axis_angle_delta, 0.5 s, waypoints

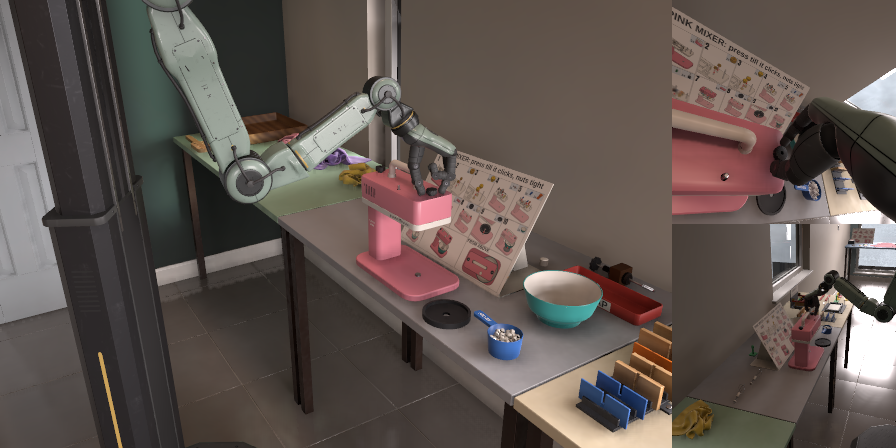R 599 170 1071, 0 -2 -100, 99 14 0, 16, tips 20 32 149, 20 81 150, 8 53 89, -14 49 80. Base. Camera 405 -1178 1549, -2 92 -39, 100 1 -3

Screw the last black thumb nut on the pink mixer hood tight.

position: -0.1 -0.1 0.0; rotation: 0.02 0.01 1.00 41.9; gripper: 1.6; thumb: 0.0 0.0 0.0; index: 0.0 0.0 0.0; middle: 0.0 -0.1 -0.1; ring: 0.0 0.0 0.0
base: 0.0 0.0 0.0
